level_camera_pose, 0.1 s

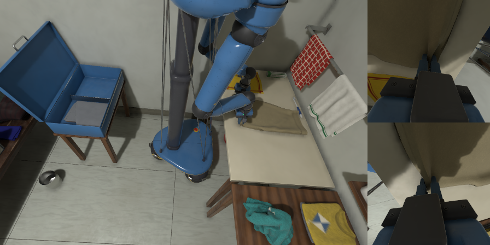R 466 919 688, 18 98 0, 98 -18 -4, 15. L 477 917 894, 0 100 0, -100 0 4, 11. Base. Camera 1215, 8 81 58, 99 -10 0
R616730422518598500598482496015 L619729474500600500400500504011 B500500500

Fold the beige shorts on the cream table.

R616731422517599500598483496008 L619730474500600500400500504005
